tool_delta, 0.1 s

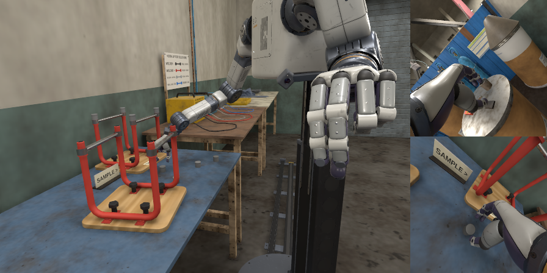R -235 415 1188, 0 100 0, -94 0 34, 46, tips 15 16 125, 24 77 126, 6 77 125, -10 40 66, -22 39 59. L 134 97 253, -19 82 -53, 51 55 66, 40, tips 15 -19 124, 23 -74 126, 6 -75 125, -10 -40 66, -21 -39 60. Base. Camera 1201, -1 25 97, 100 4 0

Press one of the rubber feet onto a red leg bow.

R500501508500500500501t500500500r500500500l500500499 L500500500500500500501t500500500i500500500m500500500r500500500l500500500 B500500500
